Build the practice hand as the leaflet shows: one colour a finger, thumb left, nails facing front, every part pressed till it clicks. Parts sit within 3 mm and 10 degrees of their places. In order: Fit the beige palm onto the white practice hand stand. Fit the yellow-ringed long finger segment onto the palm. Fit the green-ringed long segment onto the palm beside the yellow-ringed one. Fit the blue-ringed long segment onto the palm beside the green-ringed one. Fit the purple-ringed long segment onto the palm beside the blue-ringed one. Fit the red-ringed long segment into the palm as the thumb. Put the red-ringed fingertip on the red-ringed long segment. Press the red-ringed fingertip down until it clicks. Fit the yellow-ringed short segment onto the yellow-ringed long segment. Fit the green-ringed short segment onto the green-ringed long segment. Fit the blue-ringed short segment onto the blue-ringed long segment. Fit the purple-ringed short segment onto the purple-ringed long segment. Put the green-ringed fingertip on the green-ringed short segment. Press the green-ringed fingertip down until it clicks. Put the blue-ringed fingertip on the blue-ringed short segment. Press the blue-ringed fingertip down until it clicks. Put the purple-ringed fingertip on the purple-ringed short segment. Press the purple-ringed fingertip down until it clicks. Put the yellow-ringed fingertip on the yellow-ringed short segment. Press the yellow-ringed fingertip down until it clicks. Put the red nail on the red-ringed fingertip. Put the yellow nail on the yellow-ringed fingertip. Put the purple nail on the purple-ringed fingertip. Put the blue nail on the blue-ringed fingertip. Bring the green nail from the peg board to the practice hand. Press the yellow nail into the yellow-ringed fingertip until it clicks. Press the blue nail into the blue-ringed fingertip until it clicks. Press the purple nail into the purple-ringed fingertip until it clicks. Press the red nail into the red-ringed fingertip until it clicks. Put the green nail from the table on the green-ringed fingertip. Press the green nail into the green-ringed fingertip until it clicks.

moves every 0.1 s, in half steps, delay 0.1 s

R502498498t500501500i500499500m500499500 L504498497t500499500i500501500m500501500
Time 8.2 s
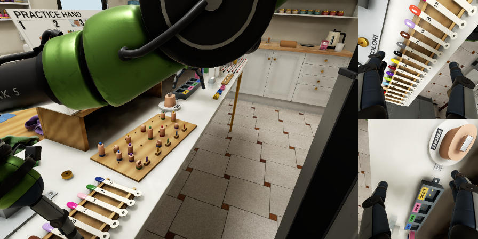C527 R513587504500600500400500501126t500425646i512574647m488574647e551523438 L439587305500600500600500499126t500575645i512426647m488426647e503500305

R499494492498492502500t500509500i500491500m500491500 L497494492499496504500t500491500i500509500m500509500
R491486481497480507500t500512500i500488500m500488500 L485488482495488509500t500488500i500512500m500512500
R477472463494460511500t500511499i500489499m500489499 L467478465491474518500t500489500i500511500m500511500
R464458445492438514500t500510499i500490499m500490499 L452466446488458526500t500489500i500511500m500511500
R450444434491422516500t500511500i500489500m500489500 L446454424487444533500t500489500i500511500m500511500
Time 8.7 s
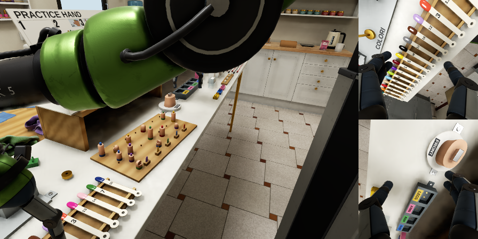C527 R509583499495600496402494480102t500440645i512559647m488559647e553524434 L434584300492600495599509512103t500561646i512441647m488441647e504502303

R440434425492412514500t500512500i500488500m500488500 L448446410487436533500t500489500i500511500m500511500
R434430424496410511500t500512500i500488500m500488500 L460440399489428532500t500489500i500511500m500511500
R432428425499412508500t500512500i500488500m500488500 L471438393491424528500t500489500i500511500m500511500
R430430427501416506500t500512500i500488500m500488500 L493442390496418523500t500489500i500511500m500511500
R430430427503418504500t500512500i500488500m500488500 L507446387499416518500t500489500i500512500m500512500
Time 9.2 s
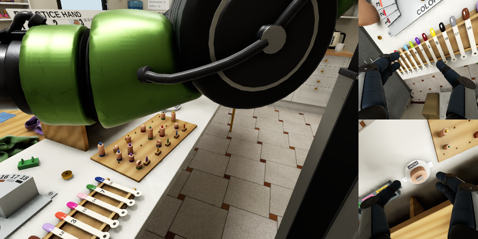C527 R496570485492599489432487428069t500456645i512542647m488542647e556526426 L425572281477595479578530555072t500545646i512456647m488456647e509505296

R428430425505420503500t500501500i500499500m500499500 L529456385504414513500t500489500i500511500m500511500
R430430423507422503500t500512498i500491499m500491499 L543464387508414509500t500489498i500508499m500508499
R429432421508424501500t500504500i500496500m500496500 L560476390513412504500t500497500i500503500m500503500
R433432420510426500500t500504500i500495500m500495500 L573488396518412499500t500490498i500508499m500508499
R437434422510430500500t500511498i500491499m500491499 L581502407521416494500t500501500i500501500m500501500
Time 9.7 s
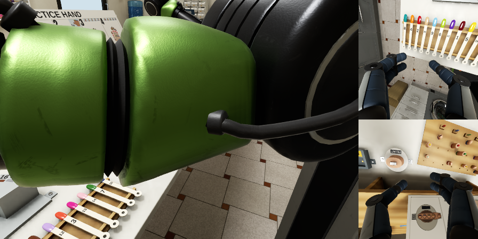C527 R478553466499600492491492401046t500468645i512531646m488531646e553526422 L434564253489596472518529594044t500530645i512469647m488469647e518510284

R446438426511436502500t500524493i500482496m500482496 L581518421523424492500
R459448438511446502500t500498501i500501501m500501501 L569526441519438493500t500504501
R476460454508460501500 L552526460513456496500
R489476473504476499500i500510502m500510502 L531518480508474499500
R496488490502488500500 L515508493
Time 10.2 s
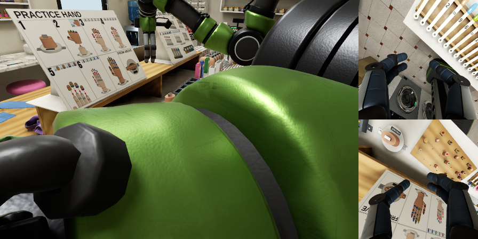C527 R470542453500600500528500404041t500470645i512529647m488529647e550526419 L448569241504599484477516596045t500532645i512470646m488470646e525512277

Rt500498500 L506502501500496500500
L502498502
R502500502
hold
hold
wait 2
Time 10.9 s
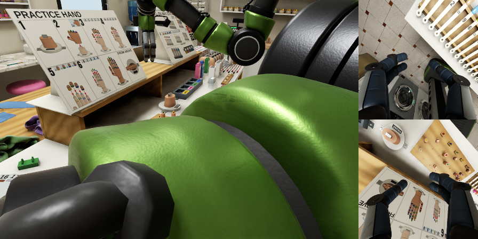C527 R469542453500600500530500405045t500469646i512531647m488531647e550526419 L448569241504599485475516596045t500532646i512470646m488470646e525512277

R504500501
L505496503
R504498501
hold
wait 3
R502500502 B500504496
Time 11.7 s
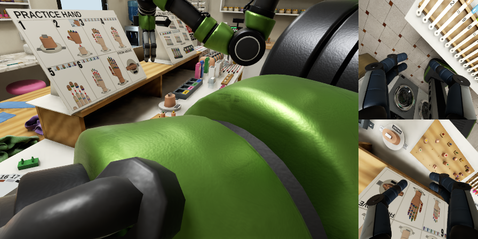C527 R470542453500600500530500405045t500469646i512531647m488531647e550526419 L449569241504599485475516596045t500532646i512470646m488470646e525512277

B500511489
B500519482
B499526475
B499534468
B500540462
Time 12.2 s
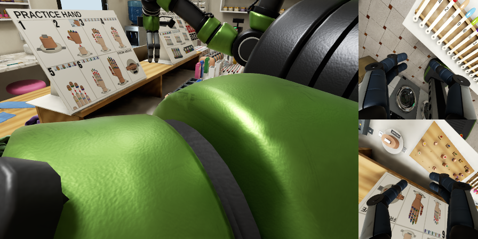C527 R476542452500600500524500403045t500469646i512531647m488531647e555526411 L442569242503599484481516597045t500532646i512470646m488470646e519513271

B501546457
B501551451
B501555446
B501559443
B501562440
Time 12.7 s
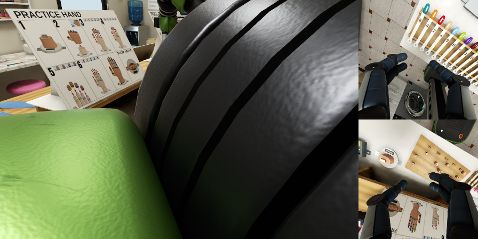C527 R490542445500600500509500400045t500469646i512531647m488531647e561526394 L424569242501599484496516599045t500532646i512470646m488470646e507512261

B501565438
L501500497 B501566436
B502567436
B502566436
B502565438
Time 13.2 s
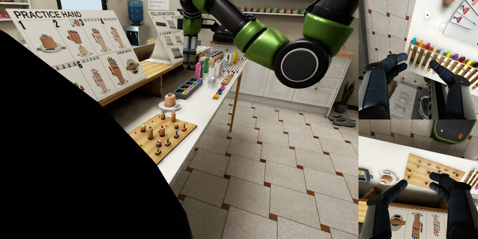C527 R511542429500600500484500401045t500469646i512531647m488531647e567526360 L396569249497599484521516596045t500532646i512470646m488470646e478512247

B501563440
B501560442
B501555446
B501551451
B500546456
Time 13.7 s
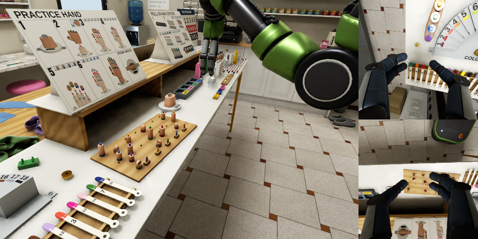C527 R525542413500600500463500407045t500469646i512531647m488531647e566526334 L375569261493599486541516590045t500532646i512470646m488470646e455512241

B500540461
B500533468
B500526474
B499519481
B499512489
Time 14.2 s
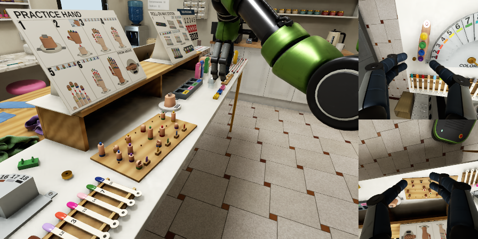C527 R531542402500600500452500412045t500469646i512531647m488531647e563526320 L363569270492599486552516584045t500532646i512470646m488470646e443512241

hold
hold
hold
hold
hold
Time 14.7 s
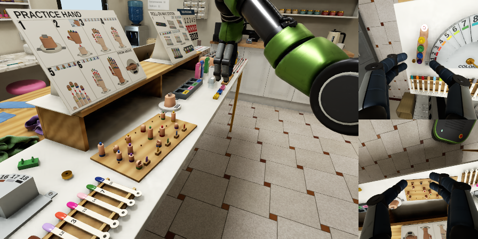C527 R532542401500600500451500413045t500469646i512531647m488531647e562526319 L363569271491599486553516583045t500532646i512470646m488470646e442512240

hold
hold
hold
hold
hold
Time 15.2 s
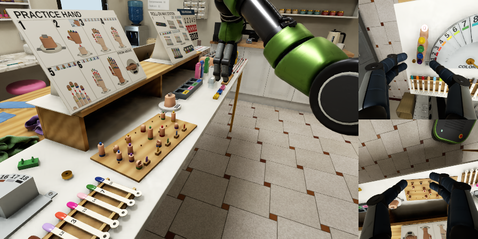C527 R532542401500600500451500413045t500469646i512531647m488531647e562526319 L363569271492599487553516583045t500532646i512470646m488470646e442512240

hold
hold
hold
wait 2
L501512498
L502530497
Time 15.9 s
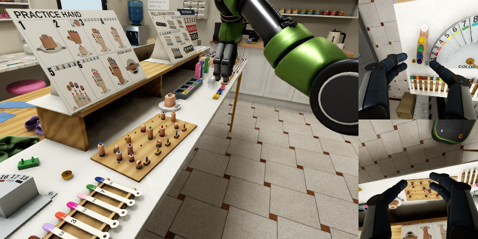C527 R532542401500600500451500413045t500469646i512531647m488531647e562526319 L363570271491599487553516583045t500532646i512470646m488470646e442512240

L501552496
L500566493
L499574494
L501574496
L503566499
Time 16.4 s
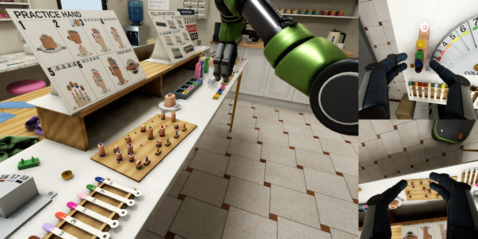C527 R532542401500600500451500413045t500469646i512531647m488531647e562526319 L362582270492599486553516583045t500532646i512470646m488470646e441512240

L503558499
L503546499
L503534499
L503520499
hold
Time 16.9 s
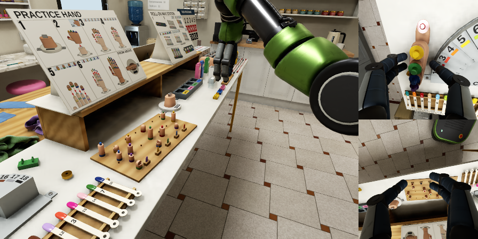C527 R532542401500600500451500413045t500469646i512531647m488531647e562526319 L362594270492599486553516583045t500532646i512470646m488470646e437509241

L503500499
Lt500496500i500504500m500504500
Lt500495500i500505500m500505500
Lt500495500
Lt500495500i500505500m500505500
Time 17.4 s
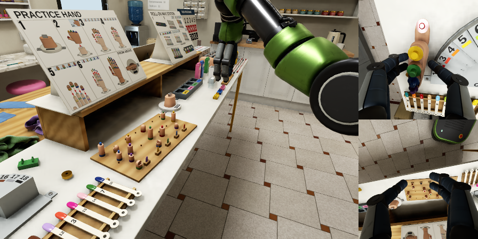C527 R532542401500600500451500413045t500469646i512531647m488531647e562526319 L362595271491599486553516583037t500527646i512474646m488474646e437509241

Lt500495500i500504500m500504500
Lt500495500i500504500m500504500
Lt500495500i500504500m500504500
Lt500501500i500499500m500504500
Lt500499500i500501500m500499500
Lt500487496i500509498m500508498
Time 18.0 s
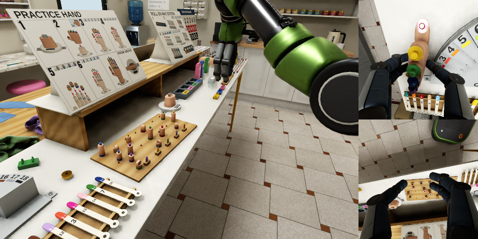C527 R532542401500600500451500413045t500469646i512531647m488531647e562526319 L362595270491599486553516583029t500524646i512477647m488478647e437509241

Lt500476490i500518494m500516494
Lt500469484i500524490m500523490
Lt500471485
Lt500472486i500525490m500524490
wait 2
L503478499
L503456499
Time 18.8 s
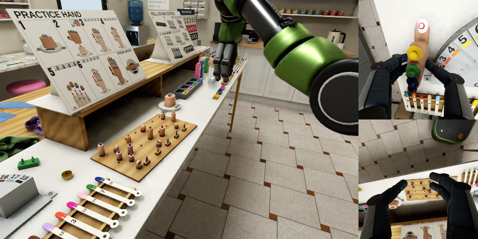C527 R532542401500600500451500413045t500469646i512531647m488531647e562526319 L362595270492599486553516583024t500520644i512478646m488479646e437509241

L503424499
L503402499
L503380499
L507372497500500500500
L520374491503500509500
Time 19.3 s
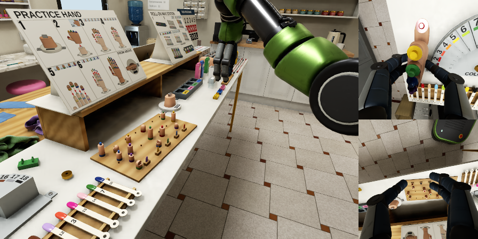C527 R532542401500600500451500413045t500469646i512531647m488531647e562526319 L362576271491599487553516583024t500520644i512478646m488479646e442513240

L544392481506500516500
L578430465507500522500
L607466453508500524500
L625494448507502526500
L630502451507504526500
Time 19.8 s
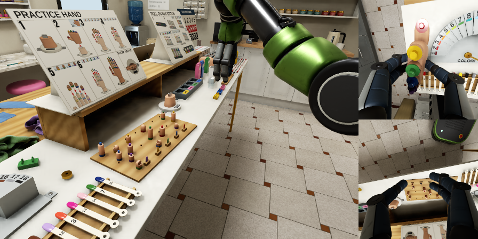C527 R532542401500600500451500413045t500469646i512531647m488531647e562526319 L376559265477597492551519584024t500520644i512478646m488479646e465524233

L627502466504518527500
L621502486499536528500
L603502510494550524500
L582502527490558520500
L563502539486562517500
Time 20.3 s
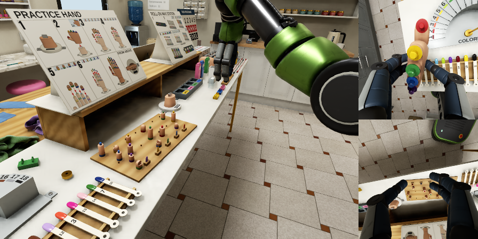C527 R532542401500600500451500413045t500469646i512531647m488531647e562526319 L401560261457590500563530572024t500520644i512478646m488479646e495528225

L551502546486562517500
L545500548486562517500
L544500550487560520500
L544498550485560519500
L544500550485560519500
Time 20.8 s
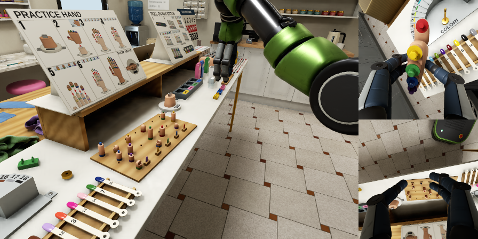C527 R532542401500600500451500413045t500469646i512531647m488531647e562526319 L411560270448585512582545536024t500520644i512478646m488479646e501527222

L542498549482562517500
L542500549483562515500
L541498551481562514500
L541500551480562513500t500473487
L541498551478560512500
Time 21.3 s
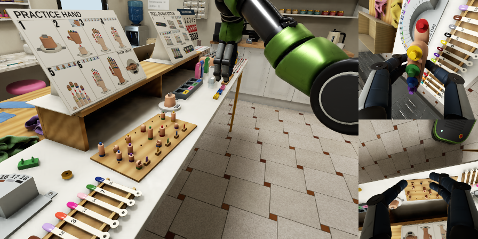C527 R532542401500600500451500413045t500469646i512531647m488531647e562526319 L420560282446580526581557490024t500520644i512478646m488479646e502527219

L538500548479556510500
L527500532486540507500
hold
hold
L501498498
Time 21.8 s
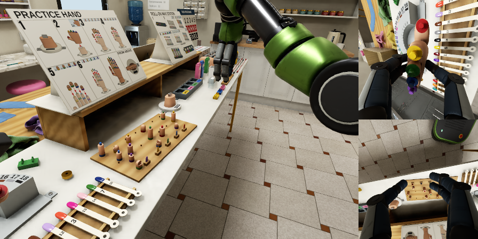C527 R532542401500600500451500413045t500469646i512531647m488531647e562526319 L427560291452581534567559455024t500520644i512478646m488479646e498527219

hold
L501498498
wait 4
L501498496
hold
hold
hold
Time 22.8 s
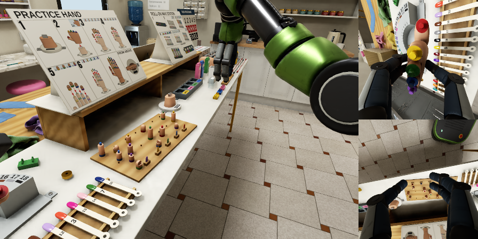C527 R532542401500600500451500413045t500469646i512531647m488531647e562526319 L427560291452581534567559455024t500520644i512478646m488479646e499527219

L508498505497508505500
L515500514495516511500
L523500527490530520500
L531500537485540523500
L538498544481548526500
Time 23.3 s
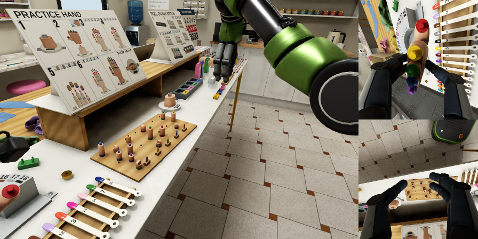C527 R532542401500600500451500413045t500469646i512531647m488531647e562526319 L430561295449578537553562442024t500520644i512478646m488479646e498527217

L542498549478552526500
L543498552477554528500
L543498552477554528500
L543498552477554528500
L543498552476556525500
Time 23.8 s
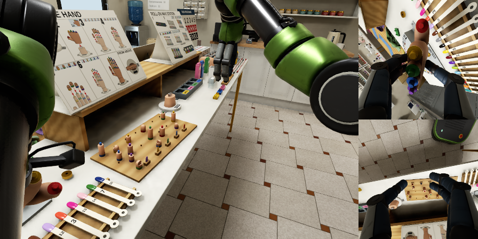C527 R532542401500600500451500413045t500469646i512531647m488531647e562526319 L439561307450575544512556418024t500520644i512478646m488479646e495528218

L543498552475556524500
L541498551476556522500
L540498552472556520500t500474488i500525489
L538498551472556517500
L538498548467554514500
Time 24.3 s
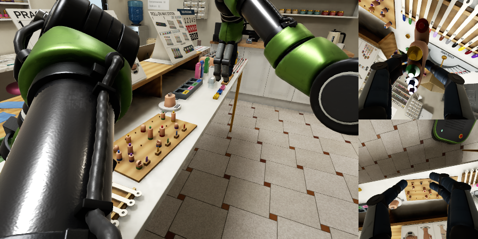C527 R532542401500600500451500413045t500469646i512531647m488531647e562526319 L448561319458576549466537413024t500520645i512478646m488479646e492528224

L536496547466554511500
L534496546463552509500
L534496543462552506500
L532496542459550504500
L530496541458550502500
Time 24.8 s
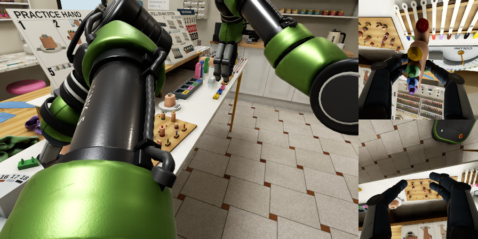C527 R532542401500600500451500413045t500469646i512531647m488531647e562526319 L455561330471587540432510428024t500520645i512478646m488479646e491527236

L529496540458550499500
L527496539457548496500
L527494539457548493500
L527496539456548490500
L529496540460550488500
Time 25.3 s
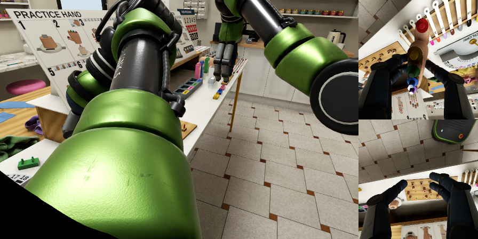C527 R532542401500600500451500413045t500469646i512531647m488531647e562526319 L462561339485597517410493457024t500520645i512478646m488479646e490524252

L530496541464552489500
L532496542473556490500
L534498543480560490500
L534498546486564488500
L536496547492564487500
